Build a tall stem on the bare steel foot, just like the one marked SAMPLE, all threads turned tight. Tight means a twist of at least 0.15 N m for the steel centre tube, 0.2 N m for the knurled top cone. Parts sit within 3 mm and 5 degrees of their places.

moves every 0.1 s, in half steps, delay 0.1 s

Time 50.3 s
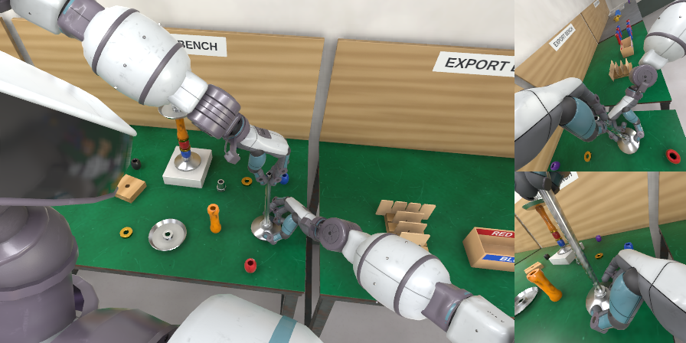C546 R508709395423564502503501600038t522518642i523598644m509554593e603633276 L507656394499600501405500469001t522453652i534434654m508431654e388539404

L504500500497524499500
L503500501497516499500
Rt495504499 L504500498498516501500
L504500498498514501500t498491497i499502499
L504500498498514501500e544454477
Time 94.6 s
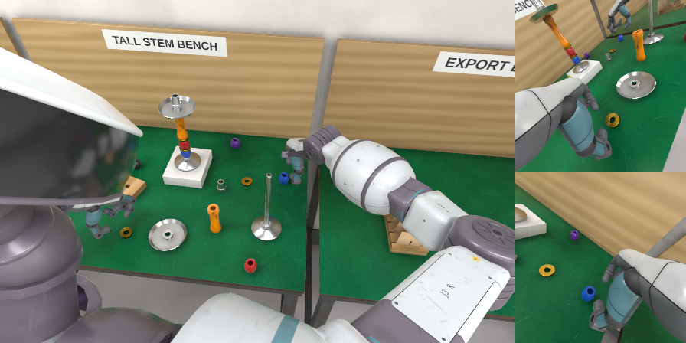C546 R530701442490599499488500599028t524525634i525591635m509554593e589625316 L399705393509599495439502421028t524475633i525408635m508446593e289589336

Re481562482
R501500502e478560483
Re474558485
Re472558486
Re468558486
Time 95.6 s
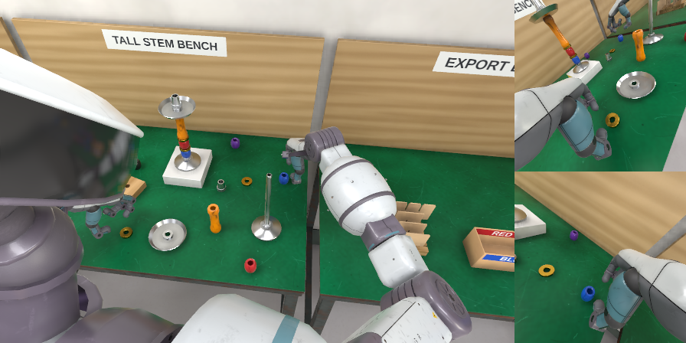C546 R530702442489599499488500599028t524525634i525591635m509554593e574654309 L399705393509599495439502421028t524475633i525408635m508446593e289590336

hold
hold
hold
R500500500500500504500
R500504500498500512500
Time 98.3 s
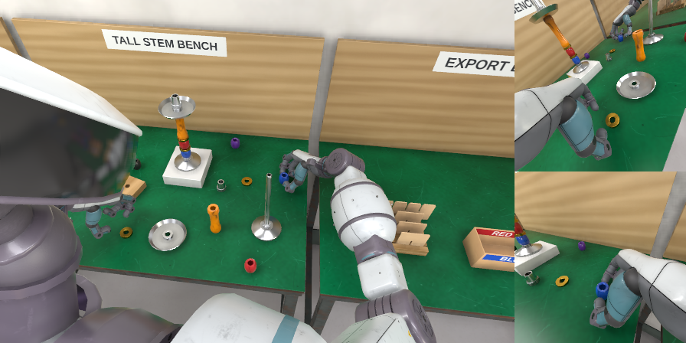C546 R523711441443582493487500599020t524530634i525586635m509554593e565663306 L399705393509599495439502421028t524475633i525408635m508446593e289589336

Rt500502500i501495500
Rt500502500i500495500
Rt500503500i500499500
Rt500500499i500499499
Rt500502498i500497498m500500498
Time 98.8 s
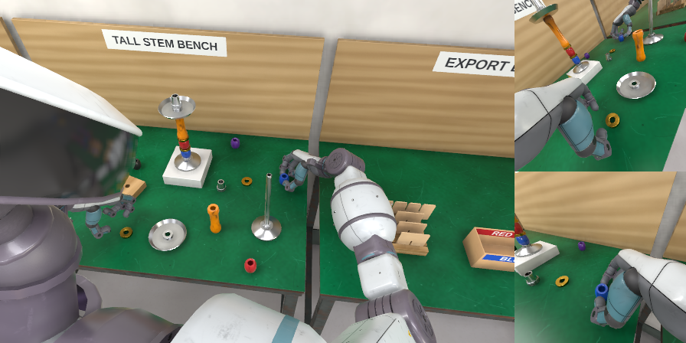C546 R523711441443582493487500599016t524532634i526582636m509554593e565663306 L399705393509599495439502421028t524475633i525408635m508446593e289589336

Rt501503498i501494498m500499496
hold
R500488500t500505499i501494498m500500496
R499470498i501494498m500500496
R498448486m500500496
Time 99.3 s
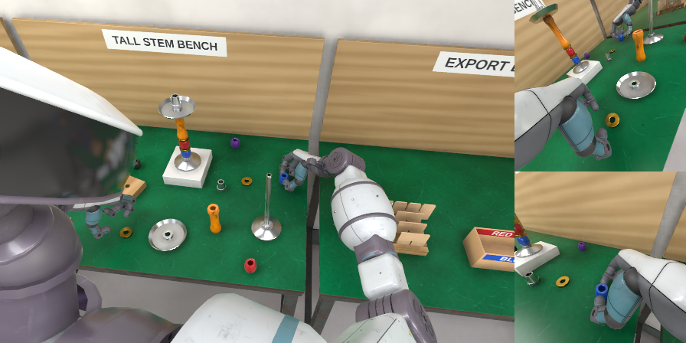C546 R523708441443582493487500599014t524533633i526581635m509554587e566663306 L399705393509599495439502421028t524475633i525408635m508446593e289589336

R495434467m500500496
R491424449e545488457
R489416439m500500496e549486453
R488414436e547484452
R487414434m500500497
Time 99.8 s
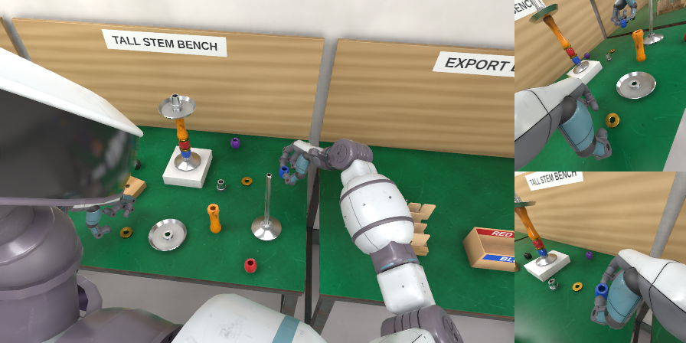C546 R521690429444582494488499599014t524533633i526581635m509554582e575660298 L399705393509599495439502421028t524475633i525408635m508446593e289589336

R489414433m500501498
R489416433
R489414433
R487414434
R486416432
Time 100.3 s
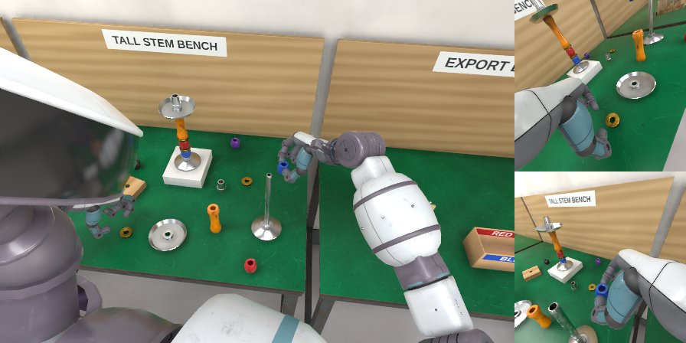C546 R518664410444582494488499599014t524533633i526581635m509555579e587654284 L399705393509599495439502421028t524475633i525408635m508446593e289589336

R488416431
R489430439
R491452454
R494476472
R500490489
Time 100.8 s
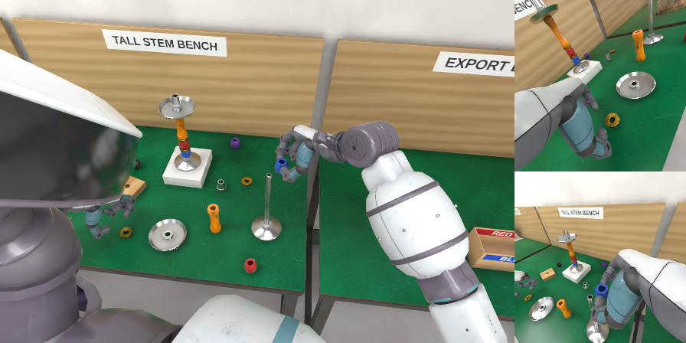C546 R515649396443582494488499599014t524533633i526581635m509555579e593649278 L399705393509599495439502421028t524475633i525408635m508446593e289589336

hold
hold
hold
R481502497 L502502499497498497500
R465504495 L506506498492498492500e503494512
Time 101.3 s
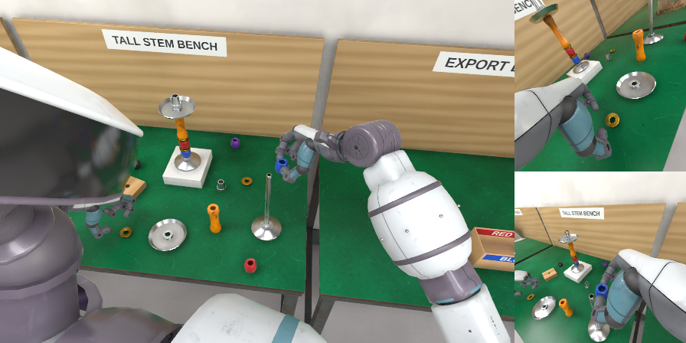C546 R514648395443582493487500599014t524533633i526581635m509555579e593649277 L399705393510599494439502421028t524475633i525408635m508446593e289589336

R463506496 L507514495489500485500
R471510499 L508518494484500478500
R482514499 L511520495481500476500
R496518500 L513520494481500476500
R502524499 L511518495485500480500
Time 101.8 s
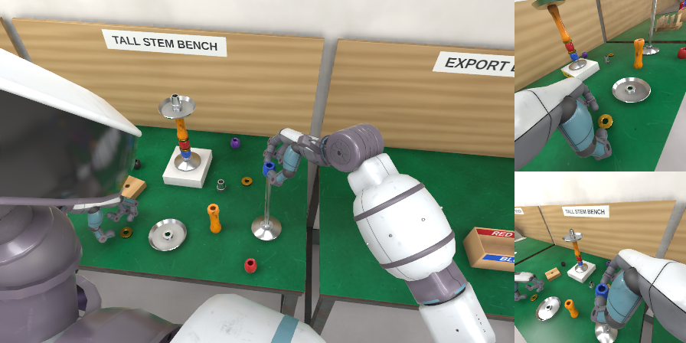C546 R508652395443582493487500599014t524533633i526581635m509555579e591652278 L403710391528594480439501420028t524475633i525408635m508446593e291588342

R500528500 L507514497489500485500
R500544500 L506512498493500490500
R500566500 L504514498496500495500
R500586500 L503516497
R501590502 L503516497
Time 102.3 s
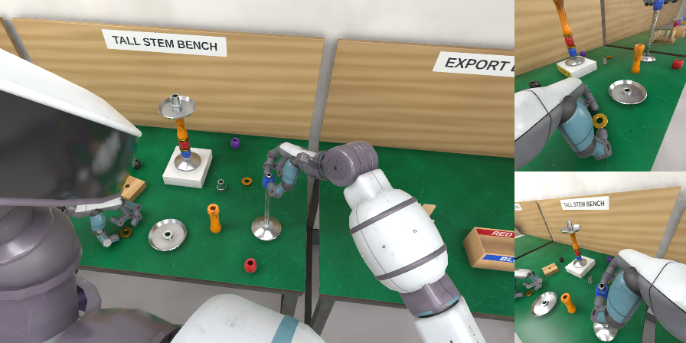C546 R508666395443582493487500599014t524533633i526581635m509555579e588657273 L405714390535590474439501420028t524475633i525408635m508446593e294588347

R501592502 L504512498
R501592502e485522476
R501594502
R502592504
R501584502
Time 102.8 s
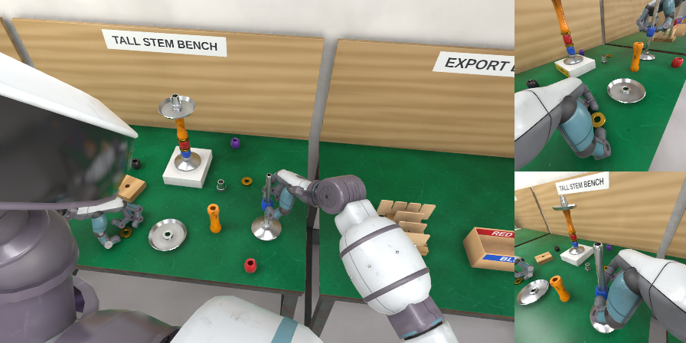C546 R507689394443582493487500599014t524533633i526581635m509555579e585662268 L405714389535590474440501420027t523474631i525408634m508446593e294589348

R502566504 Lt502502503
R502548504
R502532504 Lt500502504i499499503
R501518502 Lt500502504
R501506502 Lt500503504i499498503
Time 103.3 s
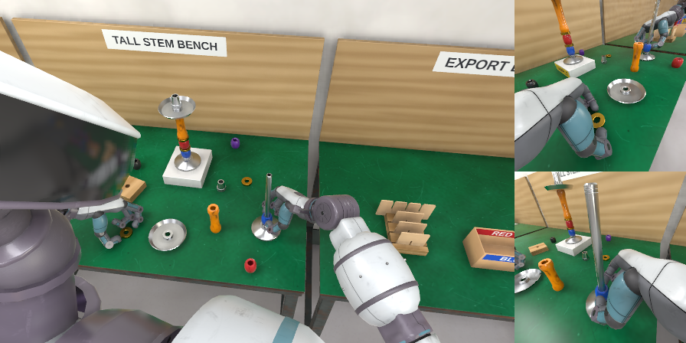C546 R507703394443582493487500599014t524533633i526581635m509555579e580667265 L406714389535590475440501420026t525474632i525410634m508446593e294589348

L494508502499500498500t500503505
Li499497503
hold
Lt500504505
Li499496503
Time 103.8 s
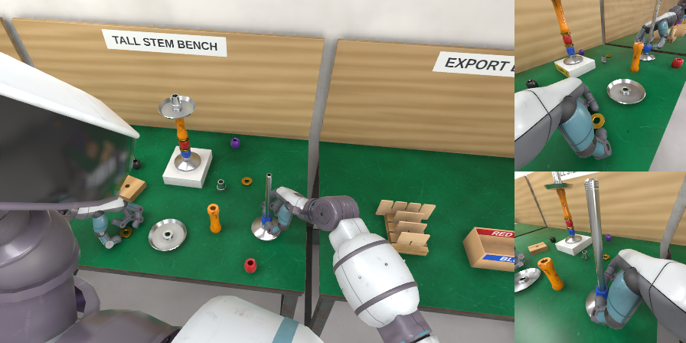C546 R507703394443582493487500599014t524533633i526581635m509555579e580667265 L406714389535590474440500420026t524474632i525410635m508446593e295589348

hold
R502502506 Lt501505505
Li499495503
R502500506 Lt502505506
hold
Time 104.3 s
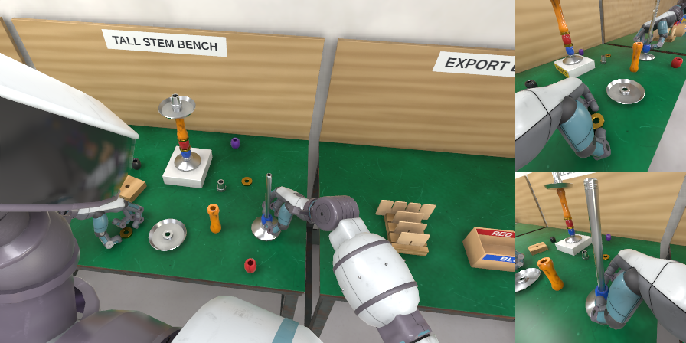C546 R508703395443582493487500599014t524533633i526581635m509555579e580667266 L406714389534590474439500420026t523474632i525410635m508446593e295589348

Lt503506506i499495503
Rt500503499i501495498m500501499 L490508507t502501504i500500502
Rt500501500i500498500m500500499 L488500507t502497502i500504501
Rt500499500i500501500m500499500 L486492508t502496501
R504500505m500499501 Li501505500
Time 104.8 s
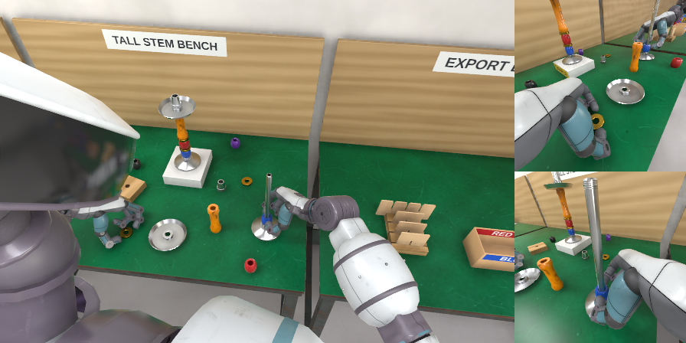C546 R508703395443582493487500599015t525532634i526581636m509555579e581667265 L406713389534590474439500420024t524473634i525412636m508446593e294589347

R505500502t499499500i500501500 Lt501496499i501506499
R505500502i500502500 L494496502501500497500t500497500i501506500
R507500501t500497500i500504500 Li501505500
R521490504t500492501i499508500m500500504 Lt500498500i501505500
R539480499t500491499i499508499m500500507 Lt500502500i500501500
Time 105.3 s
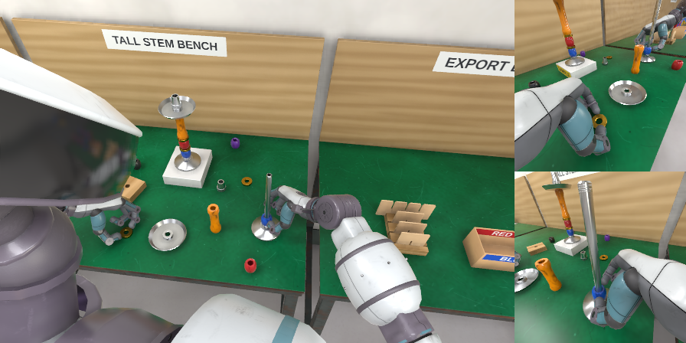C546 R509703395443582493487500599019t524530634i526584636m509555580e581667266 L405712390536590474440501420016t524469634i526419636m508446593e293588346

R554472483500504500500t500495499m500499509 L499502498t500499499i500502499m500500499
R556476458500508500500t500500499m500500508 L499502498t500497498i500504498m500500496
R534490427500512500500m500500506 Lt500495498i500505497
R506508402498516501500 L499496498m500500496
R482516392498518501500m500500502 L502480499t500495498i501507497m500500496
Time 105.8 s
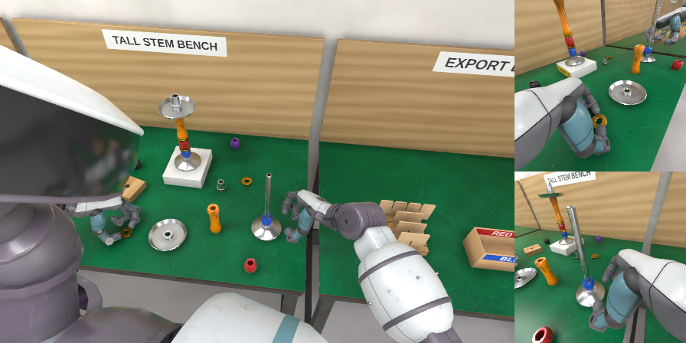C546 R521698382443582498496500600028t524524633i525591635m509554592e589659248 L405712390536590474440501420016t525468634i526418635m508446589e293588346

R463516398501518502500 L513460501
R441514414501518502500 L541448504m501500496
R430514434498516501500 L569444508
R440512461498512501500 L587444510m500500496
R456508480500508500500 L595444509
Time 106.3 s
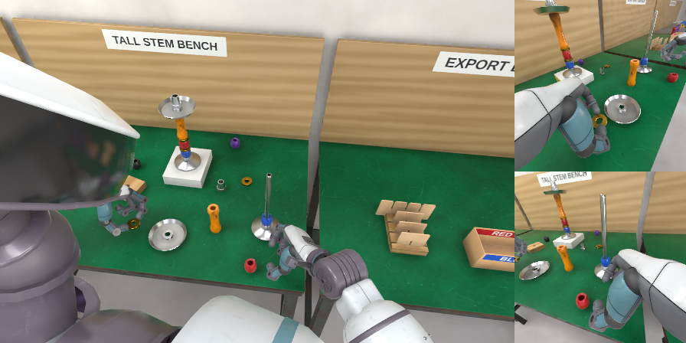C546 R508701362443582507511499599028t524525633i525591635m509554593e585661229 L415700391536590474440501420016t525468634i526418635m509446584e293588345

R477504492 L598444510m500500496e532510554
L597444508
L596446506
L598442510m500499499
L595444509
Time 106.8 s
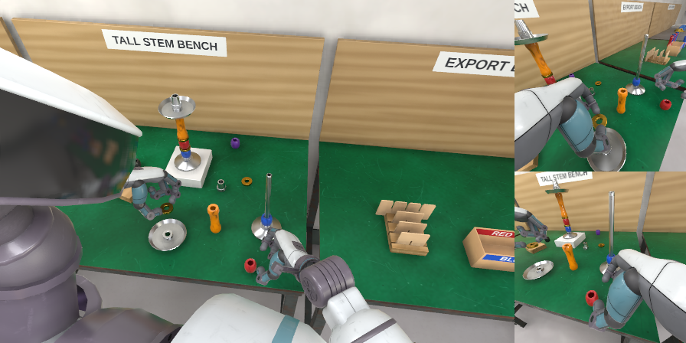C546 R503701361443582508513499599028t524525633i525591635m509554593e580665226 L444684394535590474440501420016t525468634i526418635m509445579e305590364

L595444509e559500571
L597444508e566496574
L597444508e570496572
L597446508e573496569
L596444511e579492566
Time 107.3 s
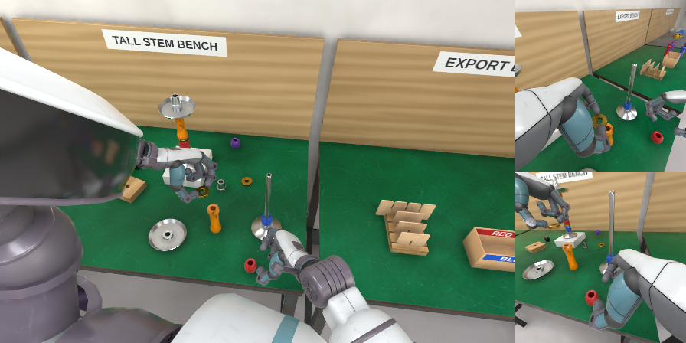C546 R503702361443582508513499599028t524525633i525591635m509554593e580665226 L467670396535590474440501420016t525468634i526418635m509445579e319590380

L595444509e581486563
L595444509e584484560
L595444509e586482554
L588448508e583482547
L570458505e565484535
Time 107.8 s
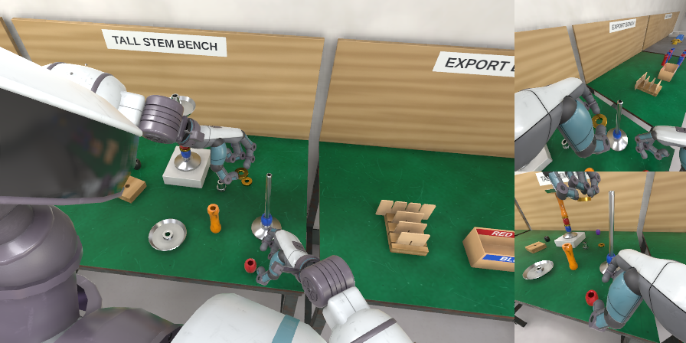C546 R503701361443582508513499599028t524525633i525591635m509554593e580665226 L493655398535590474440501420016t525468634i526418635m509445579e341586397

L545474503e542490521
L520486502e519496509
Le505498502
hold
hold
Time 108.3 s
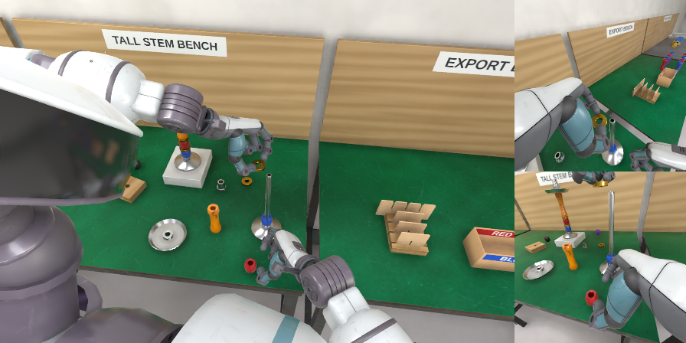C546 R503701361443582508513499599028t524525633i525591635m509554593e580665226 L502650399535590474440501420016t525468634i526418635m509445579e352583402

hold
hold
R499500498
R498502496
hold
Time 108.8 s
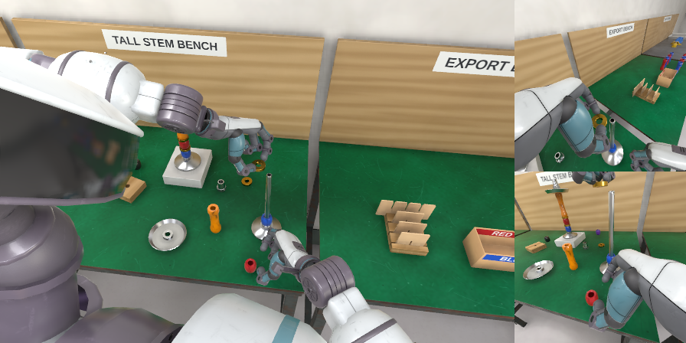C546 R503702360443582508513499599028t524525633i525591635m509554593e580665226 L502650399536590474440501420016t525468634i526418635m509445579e352583402

hold
R498502501 L502500499
R489512500 L510502493
R479526502 L520504487
R476532504 L529504481
R476532504 L531504480
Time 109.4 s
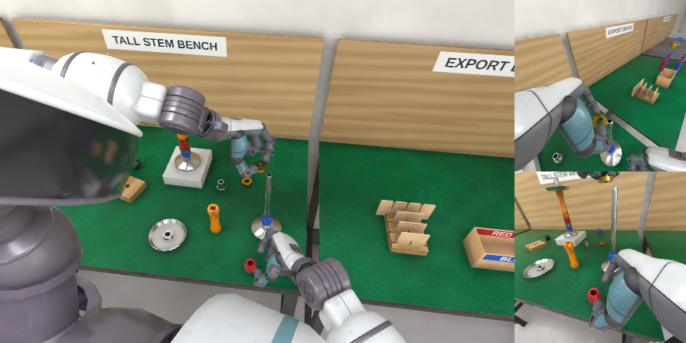C546 R501704360443582508513499599028t524525633i525591635m509554593e578667226 L504650397536590474440501420016t525468634i526418635m509445579e354584403

R479528502 L522508484
R481524502 L509512492e515504504
R487514501 L501514497
L500514500
R500500500 L500514500
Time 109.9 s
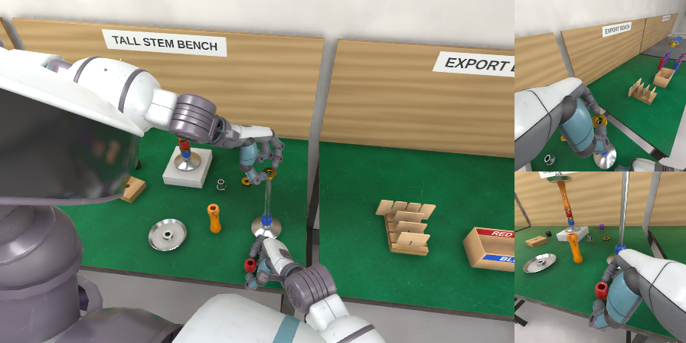C546 R496711361443582508513499599028t524525633i525591635m509554593e572672226 L508653394535590475440501420016t525468634i526418635m509445579e359587405

L500512500
L500508500
hold
Lt498495497i501507498
hold
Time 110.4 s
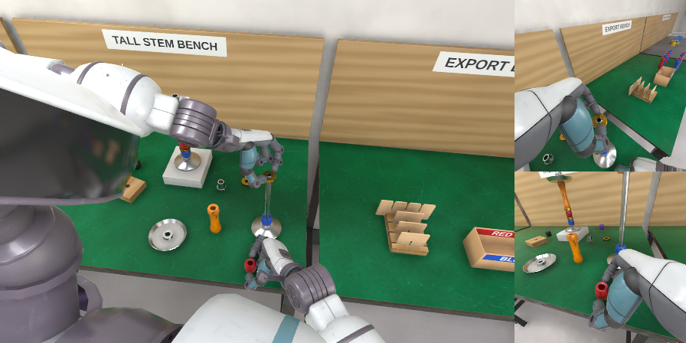C546 R496711361443582508513499599028t524525633i525591635m509554593e572672226 L508655394536590475440501420016t525468634i526418635m509445579e359588405

L500502500
L500520500
L500540500
L500564500e506536499
L500580500e507544497
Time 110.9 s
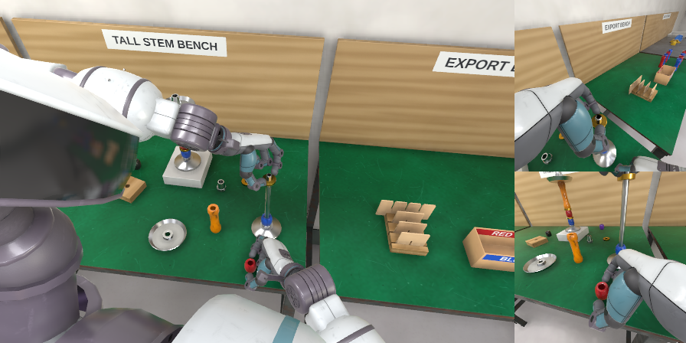C546 R496711361443582508513499599028t524525633i525591635m509554593e572672226 L508661394535590474440501420016t523467633i526418636m509445579e360593405

L500586500e507552495
L500586500e504554494
L500588500t501496498e508556492
L501582502e508552492
L500572500e508546492
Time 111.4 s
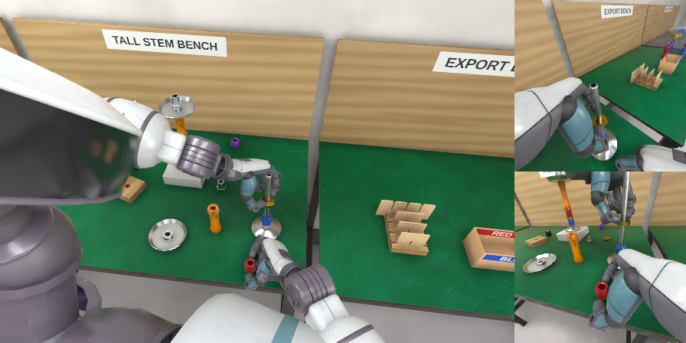C546 R496711361443582508513499599028t524525633i525591635m509554593e572672226 L508682394535590474440501420016t523467633i526418636m509445579e362604404

L502560499e506540493
L502540499e504526494
L502526499
L502512499
hold
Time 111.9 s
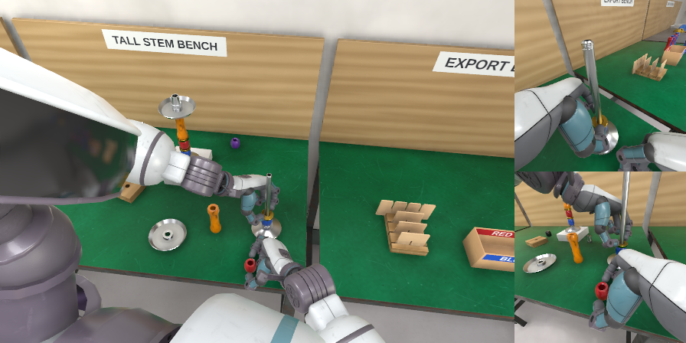C546 R496711361443582508513499599028t524525633i525591635m509554593e572672226 L508696394536590474440501420016t523467633i526418636m509445579e363613402

hold
hold
hold
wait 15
Rt500504500i500497501 Lt501498499i501504498
Rt500505500i500496501 Lt500499500i500501500
